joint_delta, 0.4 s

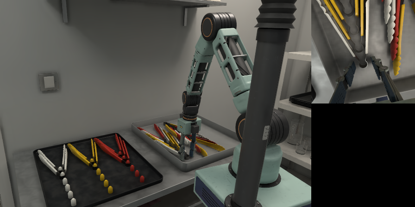R joints -4 36 -6 120 9 25 -20, 445 -10 29, 0 0 -100, 19 -98 0, 50. Torso joints 425. Base. Camera -447 525 614, 88 -36 -31, -37 -93 3

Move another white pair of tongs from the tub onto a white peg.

R500500499501502498503460 B500500500
